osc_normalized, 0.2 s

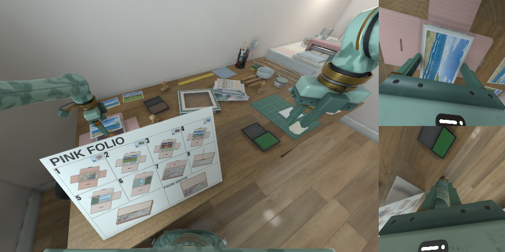R 427 -306 250, 0 -1 -100, -26 -97 1, 28. L 575 399 58, 0 1 -100, 88 47 0, 96. Base. Head 0 50. Camera 188 0 515, 64 0 -77, 0 -100 0

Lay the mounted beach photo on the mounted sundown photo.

[0.000, 0.000, 0.000, 0.000, 0.000, 0.000, 0.50, -0.005, 0.001, -0.154, 0.000, 0.000, 0.000, -0.70, 0.000, 0.000, 0.000, 0.000, 0.000]
